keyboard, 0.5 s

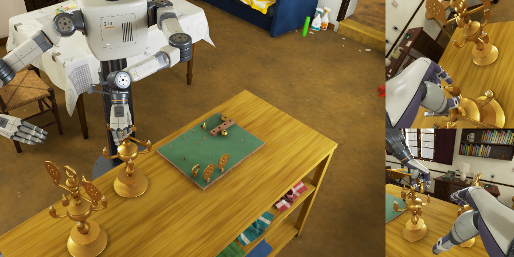R -533 978 1047, 65 72 24, 70 -44 -56, 96, tips 15 -12 123, 21 106 124, 4 106 125, -13 107 122, -28 104 102. L -241 1017 1070, 0 100 -1, -11 1 99, 18, tips 15 -24 124, 15 -70 126, 6 -44 66, -10 -42 60, -22 -41 55. Base. Camera 2156, 3 66 75, 100 -4 0

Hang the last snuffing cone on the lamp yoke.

L> d4 r44 w4 x1 thumb 0 -2 1 middle 0 0 5 ring 0 2 5 little 0 0 3
